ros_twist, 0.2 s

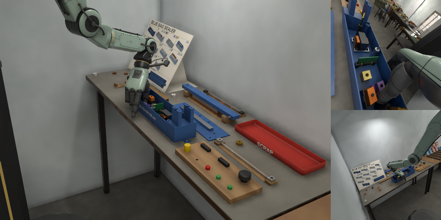R 462 25 25, -1 1 -100, -80 -60 0, 77, tips 20 -9 147, 19 123 149, 8 52 89, -14 48 80. Base. Camera -225 -1154 671, 51 74 -43, 83 -56 2

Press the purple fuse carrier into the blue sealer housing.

twist: {linear: {x: 0.002, y: -0.008, z: 0.003}, angular: {x: -0.14, y: 0.01, z: 0.02}}
gripper: {position: 0.077}
thumb: {thumb_x: 0.000, thumb_y: 0.000, thumb_z: 0.000}
index: {index_x: 0.000, index_y: 0.000, index_z: 0.000}
middle: {middle_x: 0.000, middle_y: 0.000, middle_z: 0.000}
ring: {ring_x: 0.000, ring_y: 0.000, ring_z: 0.000}
cmd_vel: {linear: {x: 0.000, y: 0.000}, angular: {z: 0.00}}
